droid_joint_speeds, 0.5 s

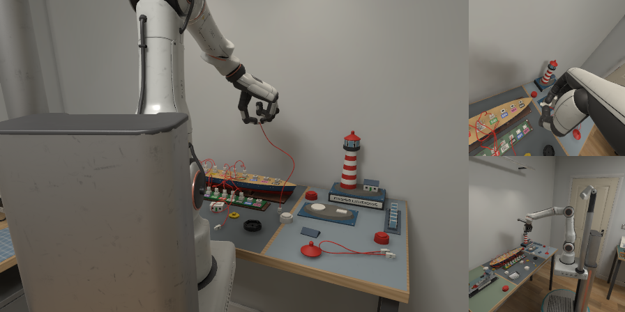R joints 4 0 109 -59 63 81, 610 -149 312, 23 3 -97, 23 -97 3, 0, tips 25 51 155, 26 80 157, 9 63 93, -14 60 83, -31 58 75. Torso joints 554. Base. Camera -491 -192 534, 95 11 -29, 11 -99 -2

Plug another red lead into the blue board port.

[-0.03, -0.07, 0.39, -0.13, -0.56, 0.72, 1.00, 0.001, 0.007, -0.002, 0.002, -0.004, -0.001, 0.000, 0.002, -0.006, 0.000, 0.002, -0.005, -0.001, 0.002, -0.005, 0.000, 0.000, 0.000, 0.000]
